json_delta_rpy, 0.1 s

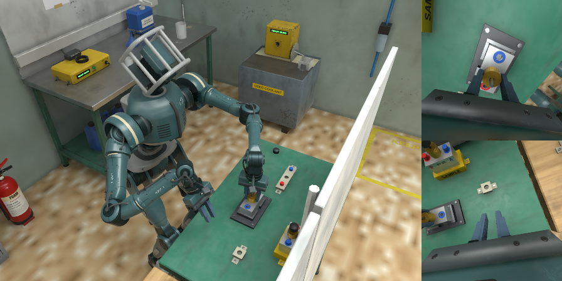R 504 -221 996, 50 1 -87, 2 -100 0, 18. L 543 4 928, 0 0 -100, -96 -28 0, 37. Base. Camera 1034 -831 2007, -50 59 -63, 78 63 -3

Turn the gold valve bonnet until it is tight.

{"left": {"position": {"x": -0.1, "y": 0.5, "z": -0.1}, "rotation": {"roll": -0.5, "pitch": -0.1, "yaw": -11.9}, "grip": 0.00}}
